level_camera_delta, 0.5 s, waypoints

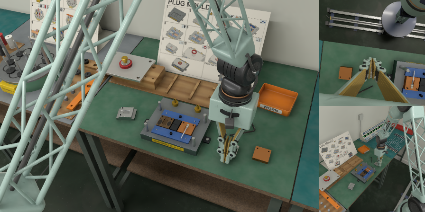R 136 859 598, -6 99 -11, -90 0 43, 2. Base. Camera 1672, -7 72 70, 100 9 0

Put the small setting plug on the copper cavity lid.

R500495500500500500510 B500500500
